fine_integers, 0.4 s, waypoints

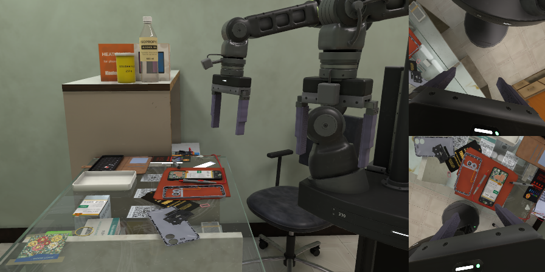R 281 -383 166, 8 -4 -100, -16 -99 2, 94. L 389 -41 180, 0 0 -100, 0 100 0, 110. Camera 1002 197 367, -71 -66 -24, -68 73 0
28063,-38277,16560,30993,-2476,1212,9410,38889,-4071,18050,5,-31407,-20,11000

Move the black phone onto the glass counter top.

28606,-42480,12341,28314,-8994,4635,8500,38890,-4058,18050,9,-31417,-7,11000
